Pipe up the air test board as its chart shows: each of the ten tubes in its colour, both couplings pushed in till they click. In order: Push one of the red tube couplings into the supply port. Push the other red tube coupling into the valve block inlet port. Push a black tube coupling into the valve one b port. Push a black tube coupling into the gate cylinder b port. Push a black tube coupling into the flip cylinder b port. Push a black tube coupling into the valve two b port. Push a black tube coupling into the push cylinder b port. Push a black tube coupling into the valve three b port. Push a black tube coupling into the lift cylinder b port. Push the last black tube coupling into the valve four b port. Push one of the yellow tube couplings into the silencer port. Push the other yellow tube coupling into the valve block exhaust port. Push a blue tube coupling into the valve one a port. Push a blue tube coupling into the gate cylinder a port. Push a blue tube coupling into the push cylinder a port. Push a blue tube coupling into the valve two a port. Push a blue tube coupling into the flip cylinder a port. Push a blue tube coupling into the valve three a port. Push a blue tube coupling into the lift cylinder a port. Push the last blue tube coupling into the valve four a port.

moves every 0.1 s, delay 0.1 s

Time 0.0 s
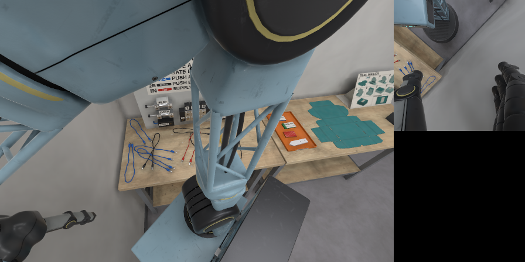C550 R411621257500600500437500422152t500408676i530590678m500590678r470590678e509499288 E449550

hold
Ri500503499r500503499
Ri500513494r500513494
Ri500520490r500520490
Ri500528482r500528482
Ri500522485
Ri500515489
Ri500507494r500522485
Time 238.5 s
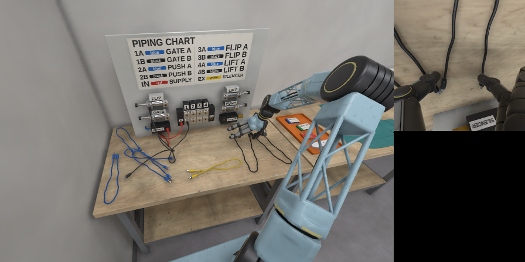C539 R578676450475595517403477487079t500448675i530623659m500550678r470624657e595544343 E484540

R488504520
R481503510t500499501
R475502500
R475496495
R481488495
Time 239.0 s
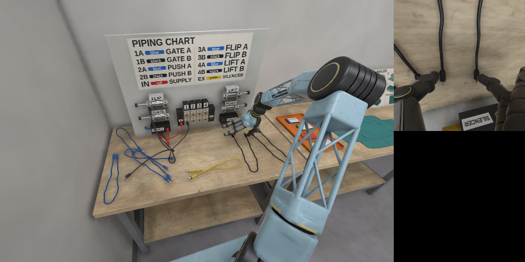C539 R569675454476596517403478487081t500446676i530623659m500550678r470624657e590544346 E484540

R491482498
R497482499
R500490500
R500496500
hold
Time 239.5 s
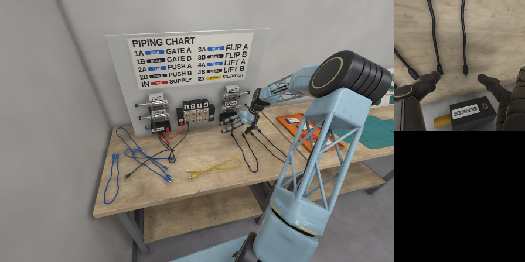C539 R566669453475595517403477487080t500447676i530623659m500550678r470624657e588540344 E484540

hold
R496497498500504497500t500501500i500502498m500498501
R491494496499509494500t500505499m500495498
R484490494499514491500t500508494m500491493e465480496
R482489492498517490500t500511488m500489487e464480495
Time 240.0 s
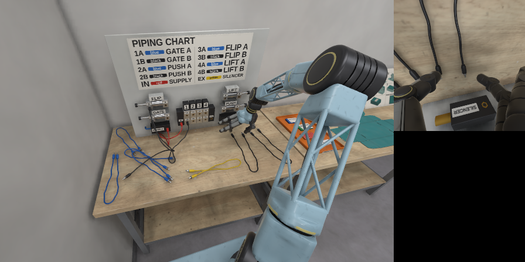C539 R563666452485597519401484500070t500451675i530622659m500545676r470624657e579535342 E484540

R485490493498515491500t500512484m500490484e465484497
R488492495498511493500t500511486m500490489e469489499
R493496498499506496500t500509491m500490494e481495500
R498499499499502498500m500490499e493498501
Rt500503499m500495500e499500501
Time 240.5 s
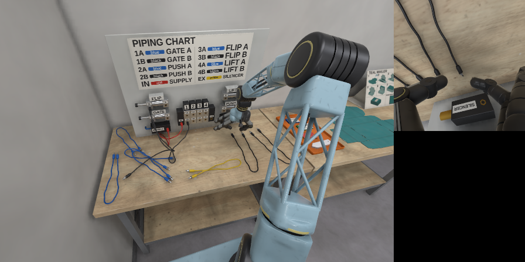C539 R558663449498598518402495518037t500467657i530622660m500528660r470624657e567530342 E484540

R500500500500500500500t500503501m500495500
R500500500t500505502
Rt500504501m500499499
R500505502501500500500t500506499i500501499m500495498r500497503
R500510504503501500500t500502500i500503497m500501500r500501500
